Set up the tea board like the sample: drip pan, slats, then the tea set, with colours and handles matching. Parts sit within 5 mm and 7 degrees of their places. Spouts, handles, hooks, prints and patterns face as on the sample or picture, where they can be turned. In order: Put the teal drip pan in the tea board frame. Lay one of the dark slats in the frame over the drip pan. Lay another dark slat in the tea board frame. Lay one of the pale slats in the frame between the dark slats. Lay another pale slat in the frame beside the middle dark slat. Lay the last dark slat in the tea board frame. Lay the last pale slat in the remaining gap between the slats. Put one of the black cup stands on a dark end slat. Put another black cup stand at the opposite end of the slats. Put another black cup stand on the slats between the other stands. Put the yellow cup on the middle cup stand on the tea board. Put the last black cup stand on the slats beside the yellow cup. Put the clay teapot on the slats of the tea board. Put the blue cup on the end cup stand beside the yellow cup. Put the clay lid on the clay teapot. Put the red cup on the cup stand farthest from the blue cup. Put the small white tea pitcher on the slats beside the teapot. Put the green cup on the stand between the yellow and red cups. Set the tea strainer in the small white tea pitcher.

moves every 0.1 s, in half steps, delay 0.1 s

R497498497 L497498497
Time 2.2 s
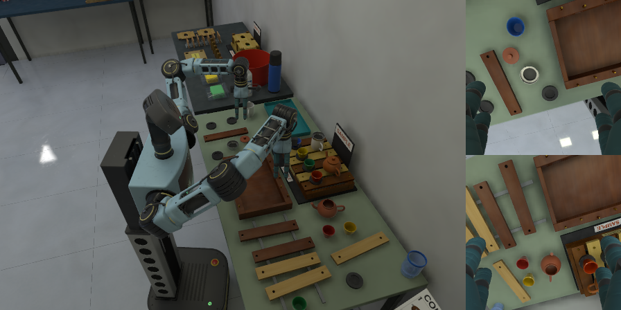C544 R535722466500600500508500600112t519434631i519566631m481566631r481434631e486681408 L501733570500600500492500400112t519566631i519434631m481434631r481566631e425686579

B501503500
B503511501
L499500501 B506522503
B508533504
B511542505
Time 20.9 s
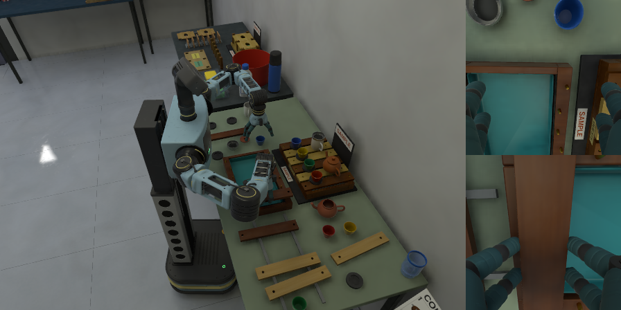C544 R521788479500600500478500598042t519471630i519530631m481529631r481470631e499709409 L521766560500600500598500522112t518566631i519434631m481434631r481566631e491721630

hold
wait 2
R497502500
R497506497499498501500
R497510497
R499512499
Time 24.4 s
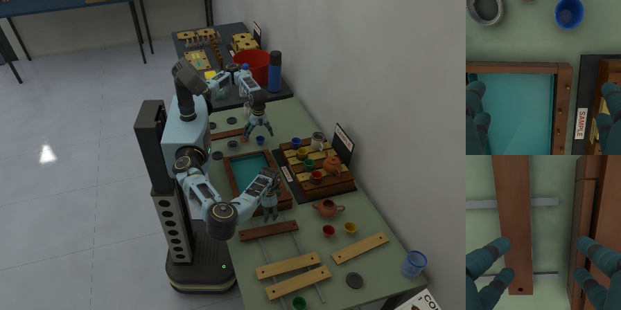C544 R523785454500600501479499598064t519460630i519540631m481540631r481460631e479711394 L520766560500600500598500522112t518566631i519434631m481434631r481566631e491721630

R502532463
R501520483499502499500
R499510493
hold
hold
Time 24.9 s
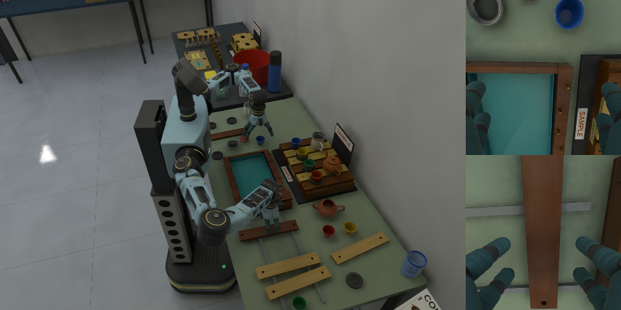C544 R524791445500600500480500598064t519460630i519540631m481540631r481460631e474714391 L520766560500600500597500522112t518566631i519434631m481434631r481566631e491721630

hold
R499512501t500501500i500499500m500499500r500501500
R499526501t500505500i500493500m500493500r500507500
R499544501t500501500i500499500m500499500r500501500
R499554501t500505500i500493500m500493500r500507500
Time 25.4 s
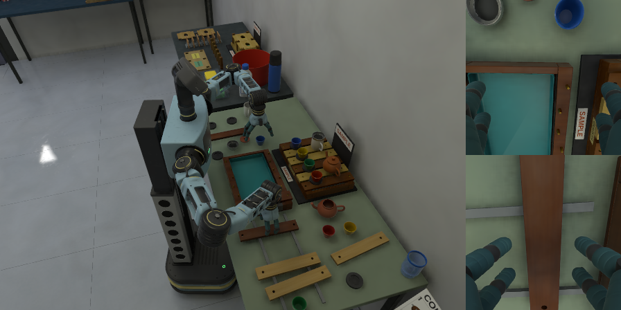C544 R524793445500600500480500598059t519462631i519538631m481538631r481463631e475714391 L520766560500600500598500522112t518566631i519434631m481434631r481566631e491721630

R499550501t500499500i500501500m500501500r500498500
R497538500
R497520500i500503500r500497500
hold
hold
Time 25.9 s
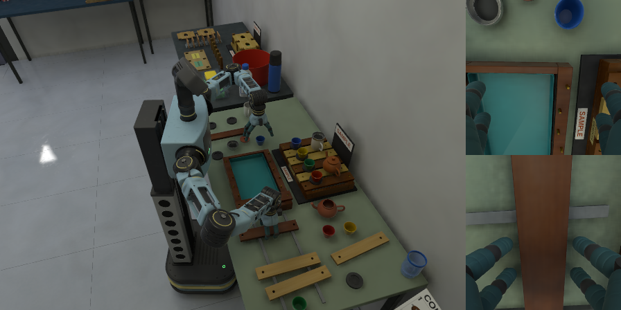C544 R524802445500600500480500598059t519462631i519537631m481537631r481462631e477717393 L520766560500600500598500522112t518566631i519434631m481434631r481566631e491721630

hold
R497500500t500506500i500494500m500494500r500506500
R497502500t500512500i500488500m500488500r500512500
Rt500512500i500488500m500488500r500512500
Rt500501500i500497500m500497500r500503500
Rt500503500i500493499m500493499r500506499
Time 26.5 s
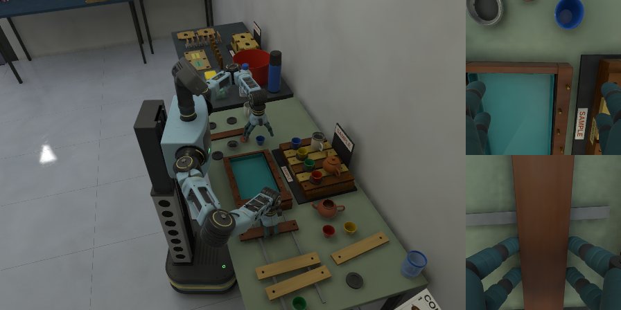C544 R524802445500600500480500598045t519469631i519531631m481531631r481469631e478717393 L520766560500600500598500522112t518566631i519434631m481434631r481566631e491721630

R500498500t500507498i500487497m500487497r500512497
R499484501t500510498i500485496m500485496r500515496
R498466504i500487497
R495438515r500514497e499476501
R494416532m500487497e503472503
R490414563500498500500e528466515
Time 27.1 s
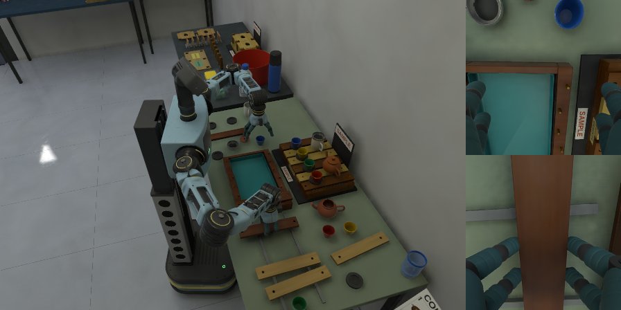C544 R524796447500600500480500598042t519471630i519529631m481529631r481471631e477715392 L520766560500600500598500522112t518566631i519434631m481434631r481566631e491721630

R484430593
R480454618
R480476632
R478492636e602480582
R478498639e600480595
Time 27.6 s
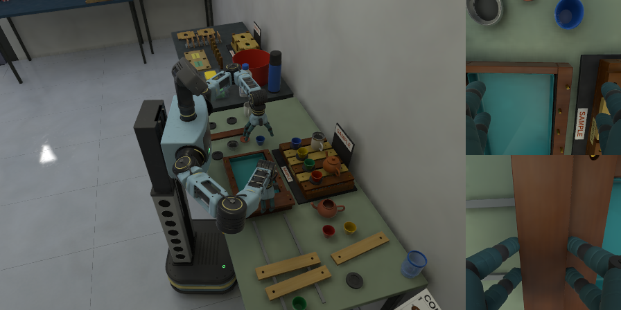C544 R521784468500600499479501598042t519471630i519529631m481529631r481471631e488709399 L520766560500600500597500522112t518566631i519434631m481434631r481566631e491721630

R475500639
R475500639503498500500
R477506632
R479510619
R483516591
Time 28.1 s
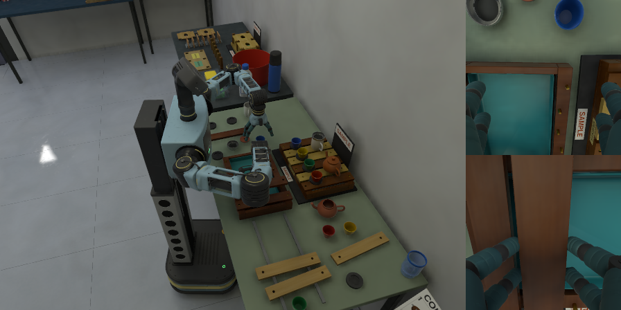C544 R517785497500600499479501598042t519471630i519529631m481529631r481471631e508707422 L520766560500600500598500522112t518566631i519434631m481434631r481566631e491721630

R489520562
R494516532e513506532
hold
hold
hold
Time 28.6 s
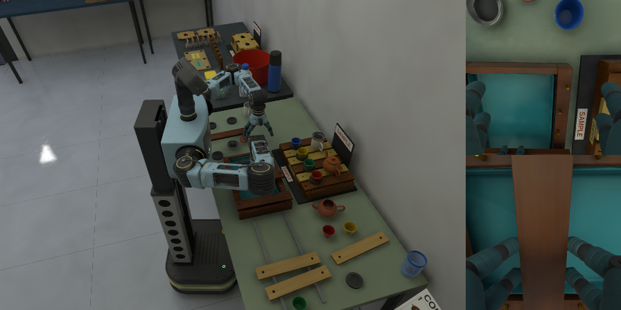C544 R515788507500600500479500598042t519471630i519529631m481529631r481471631e514709435 L520766560500600500598500522112t518566631i519434631m481434631r481566631e491721630

hold
R497500497
R497504497
R497508497500498500500
R497510497
R497512497
R497512497
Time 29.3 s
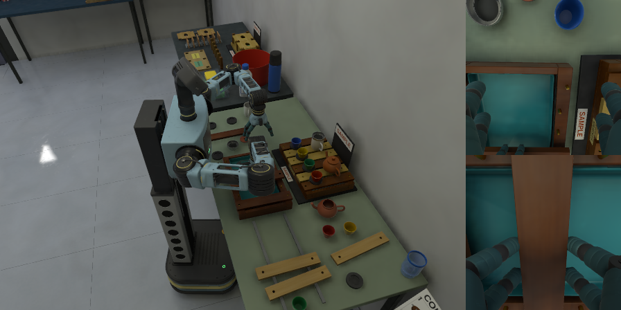C544 R515789507500600500478500598042t519471630i519529631m481529631r481471631e514709434 L520766560500600500597500522112t518566631i519434631m481434631r481566631e491721630

R499512499
R499512499
R497512500
R497510500
R499508499
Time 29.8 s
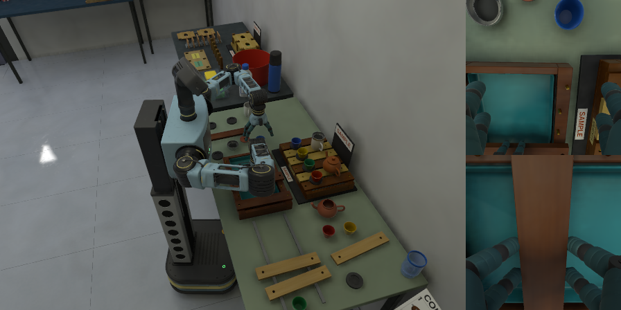C544 R515792507500600500478500597042t519471630i519529631m481529631r481471631e514711435 L520766560500600500598500522112t518566631i519434631m481434631r481566631e491721630

hold
hold
hold
R496500498t500506499i500490498m500490498r500510498
R496502498t500502500i500497500m500497500r500503500
Rt500499500i500501500m500501500r500499500
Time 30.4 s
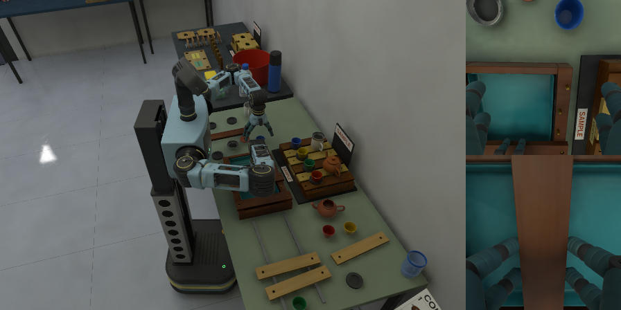C544 R515793507500600500478500598043t519470631i519529631m481529631r481470631e514711435 L520766560500600500598500522112t518566631i519434631m481434631r481566631e491721630

Rt500497500i500503500m500503500r500497500
R499500499t500495500i500505500m500505500r500495500
R499496499t500490500i500510500m500510500r500490500
R499484499t500492500i500508500r500492500
R499470496m500506500
R502454479
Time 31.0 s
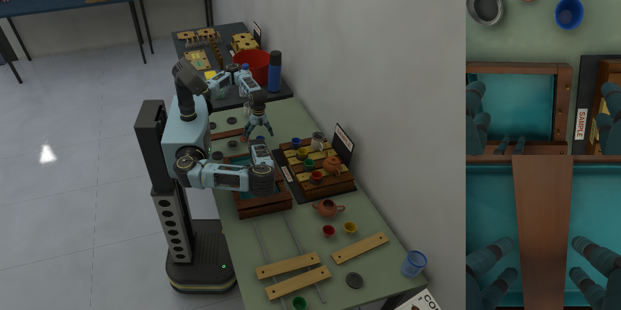C544 R515793507500600500478500597060t519461631i519538631m481538631r481462631e514711435 L520766560500600500598500522112t518566631i519434631m481434631r481566631e491721630

R508444458
R515456424
R522476396e450484407
R527492378
R527498372
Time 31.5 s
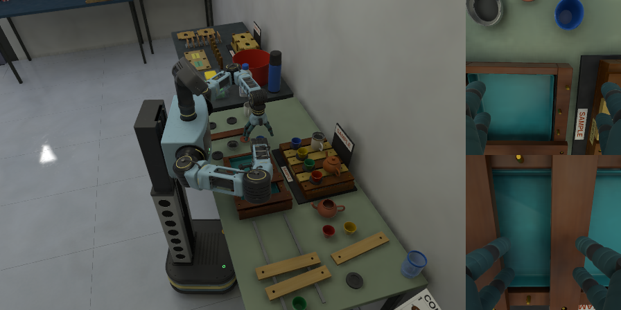C544 R518784496500600501478499597064t519460631i519540631m481540631r481460631e508707423 L520766560500600500598500522112t518566631i519434631m481434631r481566631e491721630

R528498371
R527500370497498500500
R527500370e416510423
R527502370e417510435
R528500371e419512444
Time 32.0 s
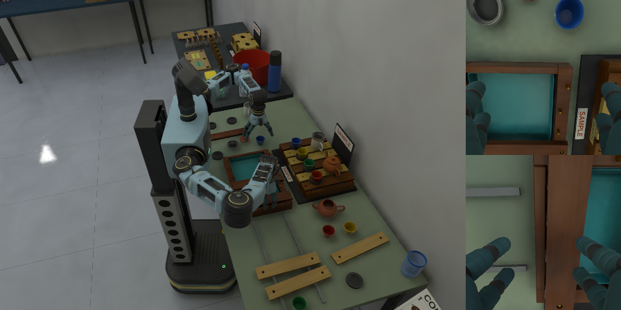C544 R524784469500600501477499597064t519460631i519540631m481540631r481460631e492708402 L520766560500600500598500522112t518566631i519434631m481434631r481566631e491721630

R528500371
R527500370497498500500
R527502370
R527500370
R528500371
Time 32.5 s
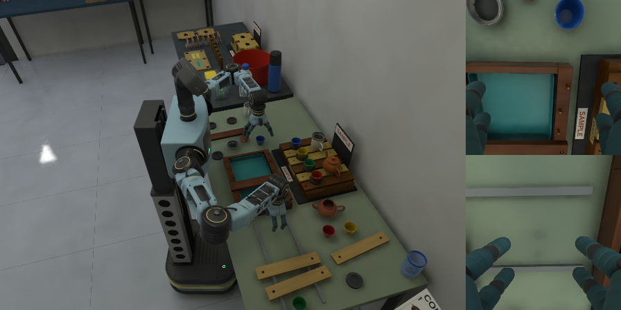C544 R531784441500600501476499597064t519460631i519540631m481540631r481460631e475712392 L520766560500600500598500522112t518566631i519434631m481434631r481566631e491721630

R528502371
R527508372497498500500
R527518381
R523528395e499500501
R515534424
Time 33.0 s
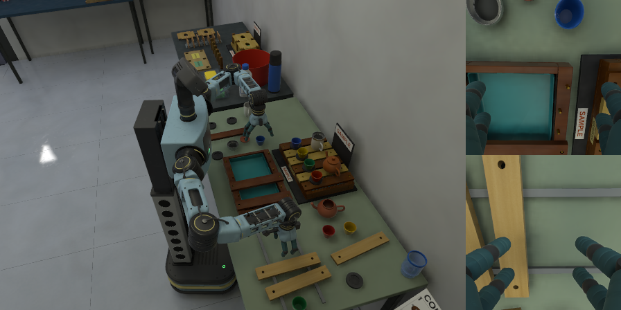C544 R537785415500600501475499597064t519460631i519540631m481540631r481460631e467715389 L520766560500600500598500522112t518566631i519434631m481434631r481566631e491721630

R509530454
R504520478
hold
hold
hold
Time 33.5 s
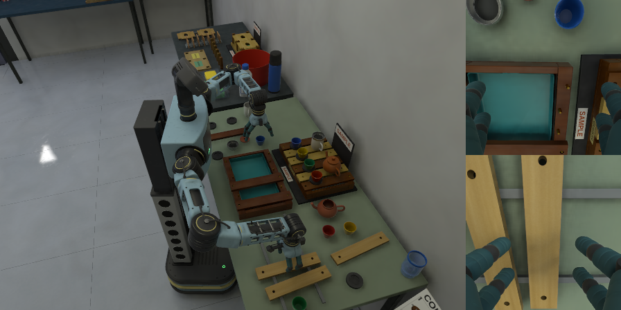C544 R540790404500600500475500597064t519460631i519540631m481540631r481460631e467715389 L520766560500600500598500522112t518566631i519434631m481434631r481566631e491721630

R499500501
hold
hold
hold
R497498503
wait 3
R499512501t500502500i500497500m500497500r500503500
R499528501t500506500i500491500m500492500r500509500
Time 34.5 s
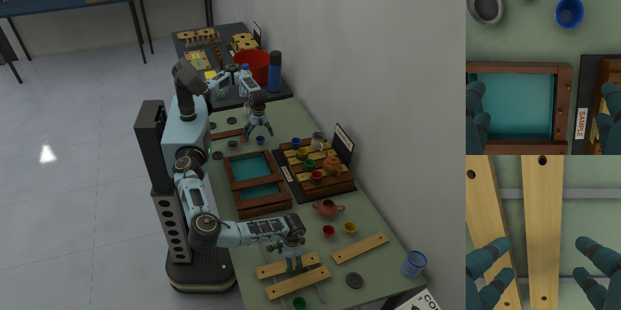C544 R540791404500600500475500597064t519460631i519540631m481540631r481460631e467715389 L520766560500600500598500522112t518566631i519434631m481434631r481566631e491721630

R499542501t500502500i500497500m500498500r500503500
R499548501t500506500i500492499m500492499r500508499
R499546501t500501500i500501500m500501500r500499500
R499538501501500499500m500501500
R499522501m500502500
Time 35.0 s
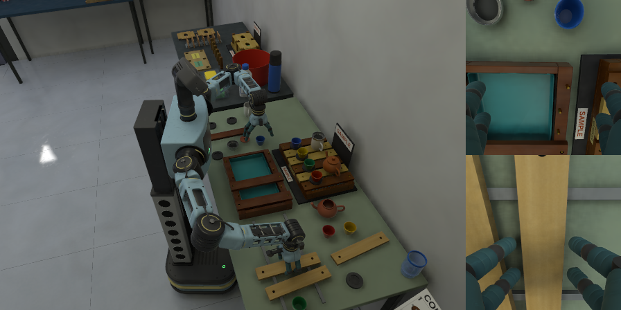C544 R540800404500600500475500597052t519465631i519533631m481534631r481467631e470717389 L520766560500600500598500522112t518566631i519434631m481434631r481566631e491721630

Rm500501500
R499502501500500500500
hold
R499498501
hold
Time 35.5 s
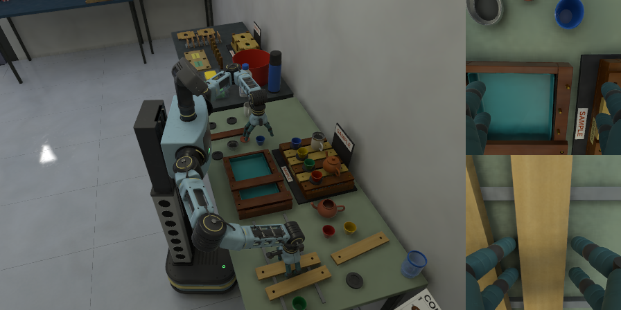C544 R540802404500600500475500597054t519465631i519535631m481536631r481464631e471717390 L520766560500600500598500522112t518566631i519434631m481434631r481566631e491721630

hold
R497500500t500506500i500494500m500494500r500506500
Rt500501500i500498500m500498500r500502500
Rt500505500i500492499m500492499r500508499
R499500501t500505500i500495500m500495500r500505500
Rt500505500i500495500r500505500
R499496501t500501500i500499500m500499500r500501500
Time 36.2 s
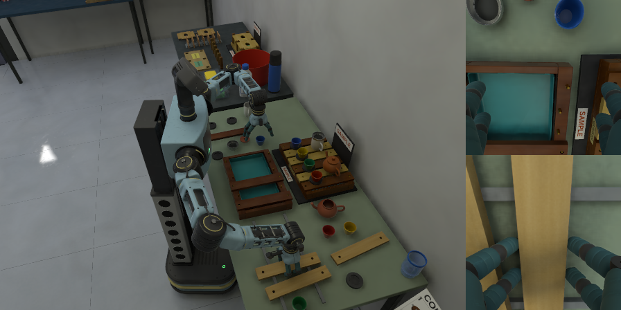C544 R540802404500600500475500597045t519469631i519531631m481531631r481469631e471717390 L520766560500600500598500522112t518566631i519434631m481434631r481566631e491721630

R497486506t500503500i500492499m500492499r500507499
R497472514t500507498i500486497m500486497r500513497
R492450529t500509498i500483496m500484496r500516496
R488432546i500485497
R481422566m500486497
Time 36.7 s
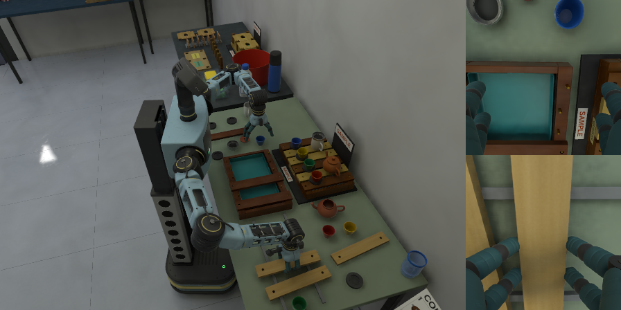C544 R540798406500600500475500597043t519470631i519529631m481529631r481470631e469717389 L520766560500600500598500522112t518566631i519434631m481434631r481566631e491721630

R479420584500502500500
R474432602
R471448613e521480508
R469468620e532476511
R469484623501502501500
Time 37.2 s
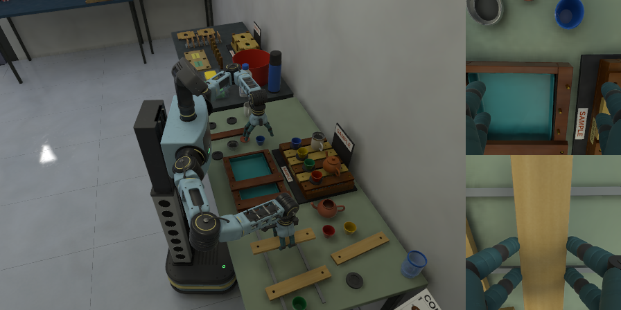C544 R535784424501600500476500597042t519470631i519529631m481529631r481470631e468714389 L520766560500600500598500522112t518566631i519434631m481434631r481566631e491721630

R467494627
R467498627
R467498627
R467498627
R466500629503502500500e581480553
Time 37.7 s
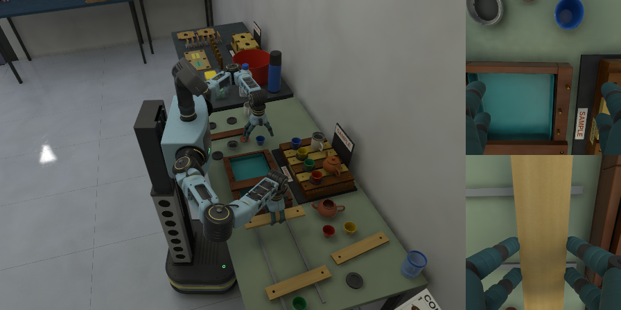C544 R529782450500600499477501597042t519470631i519529631m481529631r481470631e480710394 L520766560500600500598500522112t518566631i519434631m481434631r481566631e491721630

R466500629e586478568
R465504627e586480576
R467508625501502501500
R468516616
R473524604
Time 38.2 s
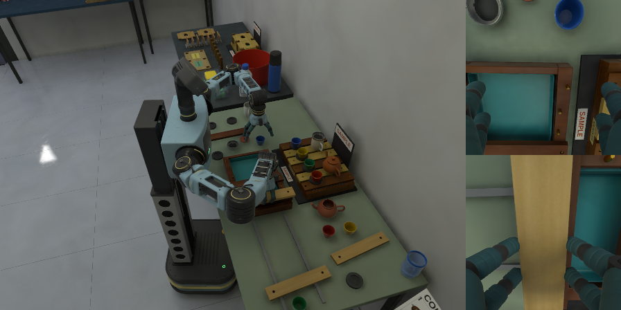C544 R522782477500600499478501598042t519470631i519529631m481529631r481470631e498706408 L520766560500600500598500522112t518566631i519434631m481434631r481566631e491721630

R478528577
R485526552
R492518527
hold
R496502501501500499500
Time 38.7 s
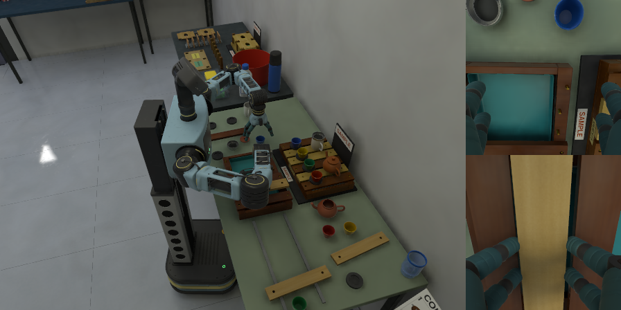C544 R519787493500600500478500598042t519470631i519529631m481529631r481470631e508708421 L520766560500600500598500522112t518566631i519434631m481434631r481566631e491721630

hold
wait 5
R497498497
hold
hold
R499500499
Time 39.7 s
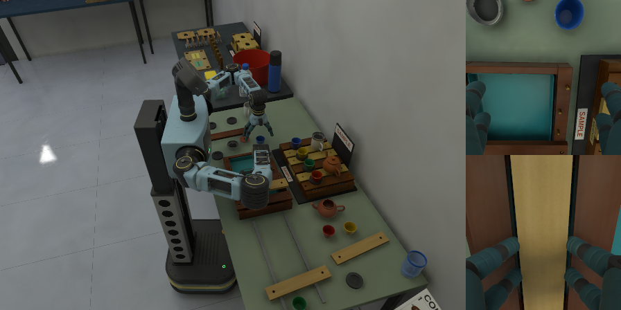C544 R518788493500600500478500598042t519470631i519529631m481529631r481470631e508708421 L520766560500600500598500522112t518566631i519434631m481434631r481566631e491721630

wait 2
R499500499
R499506499
R500510500
R500512500
R499512499
R497512500
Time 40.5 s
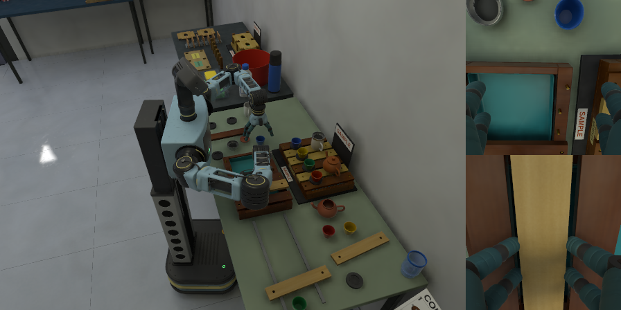C544 R519789493500600500478500598042t519470631i519529631m481529631r481470631e508709421 L520766560500600500598500522112t518566631i519434631m481434631r481566631e491721630

R497510500
hold
hold
R499498499
hold
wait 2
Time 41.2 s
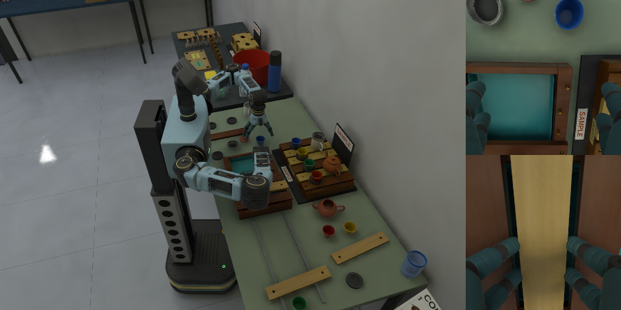C544 R519791493500600500478500598042t519470631i519529631m481529631r481471631e508710421 L520766560500600500598500522112t518566631i519434631m481434631r481566631e491721630

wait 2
R499500499t500505499i500492498m500492498r500508498
Rt500501500i500499500m500499500r500501500
Rt500498500i500502500m500502500r500498500
Rt500496500i500504500m500504500r500496500
Rt500490500i500510500m500509500r500490500
Rt500488500i500512500m500512500r500488500
Rt500487500i500514500m500513500r500487500
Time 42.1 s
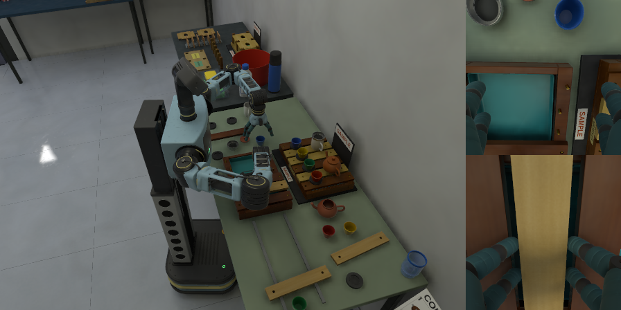C544 R519791493500600500478500598046t519468630i519531631m481531631r481468631e508710421 L520766560500600500597500522112t518566631i519434631m481434631r481566631e491721630

R499502499t500486500i500515499m500515500r500486500
Rt500485500i500517499m500516500r500485500
Rt500485500i500518499m500518500r500484500
Rt500498500i500518499m500517499r500487499
Rt500505501m500517500r500492500
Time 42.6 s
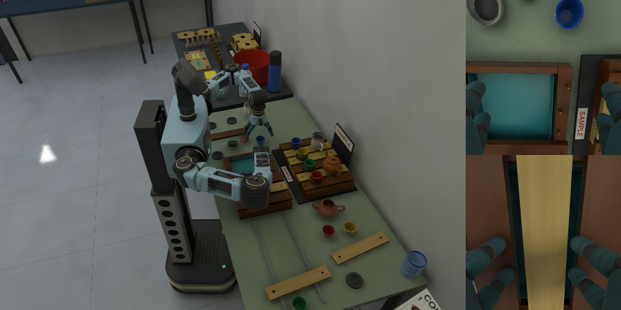C544 R519790492500600500478500598066t519453630i519536630m481536631r481458631e508710421 L520766560500600500598500522112t518566631i519434631m481434631r481566631e491721630

Rt500507500i500516499m500516499r500498500
Rt500508501i500516500m500516500r500506501
R497502508t500508500i500505500m500517499r500509500
Ri500493501m500518499r500508500
R497496506t500506500i500490501m500519499r500505500
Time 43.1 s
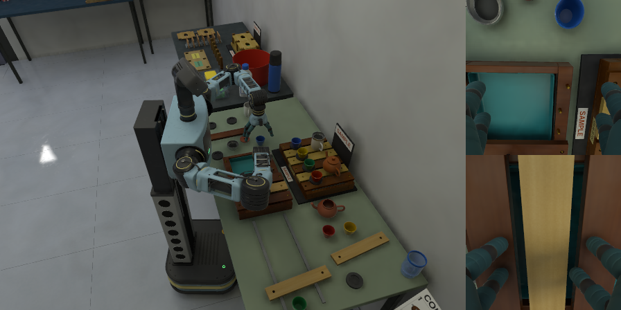C544 R519790492500600500479500598077t519458631i519551630m481536631r481455631e508710421 L520766560500600500598500522112t518566631i519434631m481434631r481566631e491721630

R497482506i500491501m500520499
R497470506t500502501m500521499
R497460503t500498500m500497500
R496464498t500497500m500488501
Rt500497500
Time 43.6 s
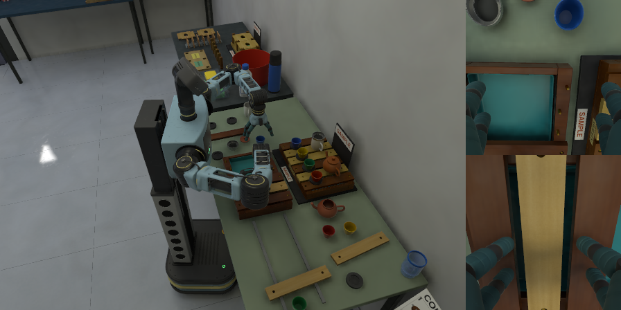C544 R519786493500600500478500598062t519463631i519541631m481554630r481460631e507708421 L520766560500600500597500522112t518566631i519434631m481434631r481566631e491721630

R499490499m500491500
hold
Rm500498500
hold
hold
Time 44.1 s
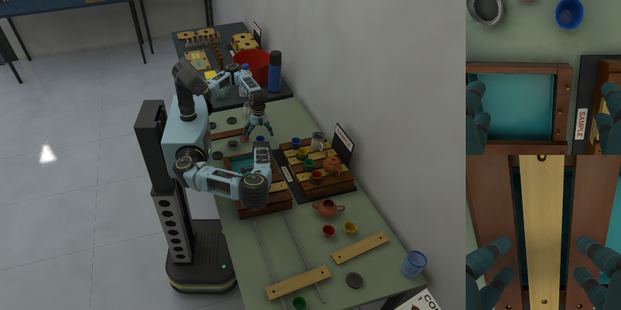C544 R519783493500600500478500598064t519460631i519540631m481541631r481460631e507707420 L520766560500600500598500522112t518566631i519434631m481434631r481566631e491721630

B499496506
B497488519
B495479533
B494471545
B493464556
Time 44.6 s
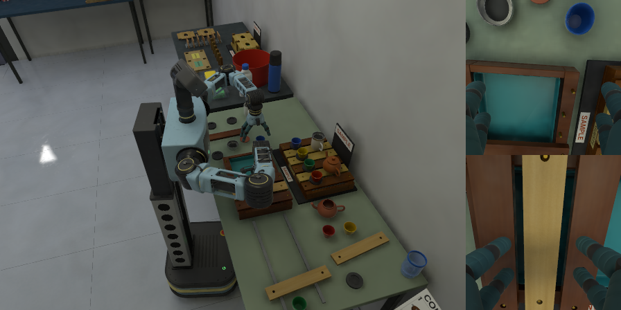C544 R518783493500600500471500596064t519460631i519540631m481541631r481460631e510707419 L515767560500600500596500529112t518566631i519434631m481434631r481566631e483721628

B492459565
B492455570
B492453572
B492454573
B492456570
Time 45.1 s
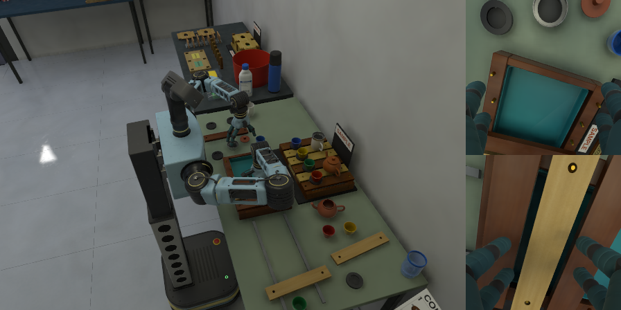C544 R518783491500600500448500585064t519460631i519540631m481541631r481460631e528707418 L497766555500600500585500552112t518566631i519434631m481434631r481566631e451721614

B492459563
B493465554
B494473544
B496481532
B498489518
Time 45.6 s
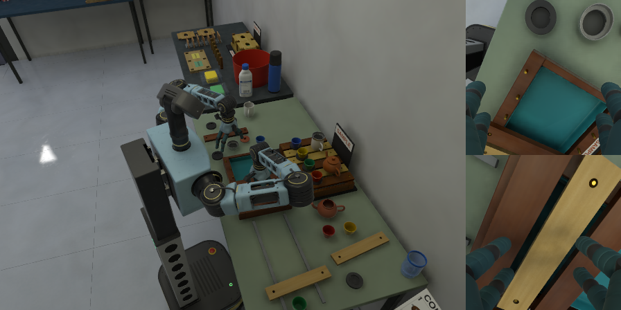C544 R517783489500600500431500572064t519460631i519540631m481541631r481460631e545707422 L483766548500600501572499570112t518566631i519434631m481434631r481566631e422721593

hold
hold
hold
hold
hold
